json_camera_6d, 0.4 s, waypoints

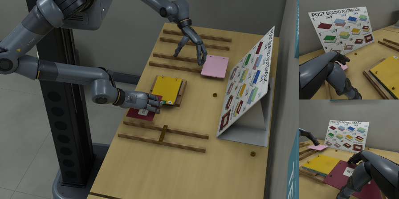R -18 13 1790, 29 26 92, 95 5 -31, 96, tips 17 -12 122, 28 94 125, 6 107 124, -18 105 121. L 169 -180 1982, -23 93 29, -90 -32 30, 96, tips 17 12 122, 29 -105 124, 6 -107 125, -18 -106 121. Base. Camera 1288, -2 -74 -67
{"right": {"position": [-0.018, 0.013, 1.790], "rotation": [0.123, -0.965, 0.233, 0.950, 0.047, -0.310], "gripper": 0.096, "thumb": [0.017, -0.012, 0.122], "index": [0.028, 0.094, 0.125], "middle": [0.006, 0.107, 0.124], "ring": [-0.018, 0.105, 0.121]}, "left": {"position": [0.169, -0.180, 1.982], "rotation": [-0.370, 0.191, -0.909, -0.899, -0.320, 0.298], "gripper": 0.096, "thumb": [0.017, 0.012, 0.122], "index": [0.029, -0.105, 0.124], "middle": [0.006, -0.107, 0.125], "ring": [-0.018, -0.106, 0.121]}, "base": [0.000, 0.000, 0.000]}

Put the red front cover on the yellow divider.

{"right": {"position": [0.045, -0.051, 1.857], "rotation": [0.088, -0.962, 0.258, 0.961, 0.014, -0.276], "gripper": 0.081, "thumb": [0.016, -0.005, 0.125], "index": [0.028, 0.094, 0.125], "middle": [0.006, 0.101, 0.125], "ring": [-0.018, 0.104, 0.121]}, "left": {"position": [0.169, -0.179, 1.982], "rotation": [-0.370, 0.191, -0.909, -0.899, -0.320, 0.298], "gripper": 0.096, "thumb": [0.017, 0.013, 0.122], "index": [0.029, -0.105, 0.124], "middle": [0.006, -0.107, 0.124], "ring": [-0.018, -0.107, 0.121]}, "base": [0.000, 0.000, 0.000]}
